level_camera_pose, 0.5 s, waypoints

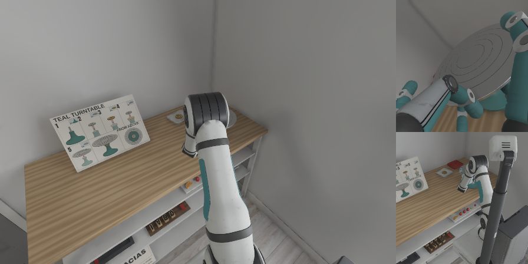R 67 613 836, 39 5 92, -2 100 -5, 93, tips 0 28 101, 80 -26 147, 39 55 146, -39 55 147, -80 -26 147. Base. Camera 799, 0 64 77, 100 0 0
R517653459539505592498600495093t500500500i500500500m500500500r500500500l500500500 B500500500

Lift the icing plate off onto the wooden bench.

R521654470538505592498600495093t500500499i500501500r499500499l501500500
